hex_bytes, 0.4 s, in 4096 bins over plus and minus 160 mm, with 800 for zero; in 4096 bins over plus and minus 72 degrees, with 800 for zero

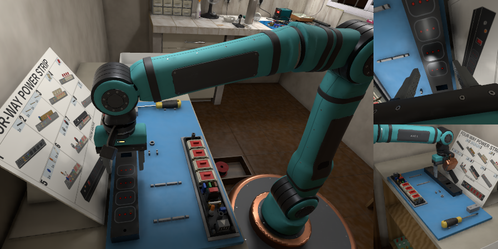R -120 445 387, 0 100 0, -98 0 -20, 69. Camera 514, 5 61 79, 100 -9 0

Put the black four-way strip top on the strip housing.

7F88158BF800800800602
